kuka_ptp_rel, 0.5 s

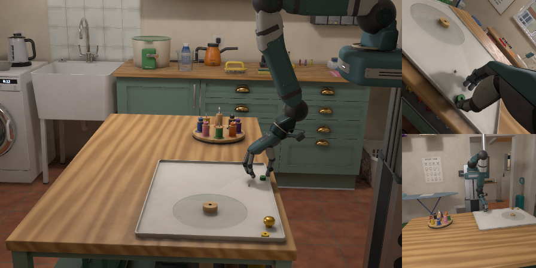R joints -14 77 128 -61 0, 382 96 889, -1 0 -100, 97 24 -1, 35, tips 14 18 125, 24 68 125, 6 68 125. Torso joints 911. Base. Camera 399 1516 1469, 12 -94 -31, -99 -13 2

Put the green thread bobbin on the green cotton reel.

PTP_REL {A1 -0.03, A2 0.38, A3 0.16, A4 -0.61, A5 0.03}
GRIP(24.8)
SET_thumb({thumb_x 0.4, thumb_y -0.6, thumb_z -0.4})
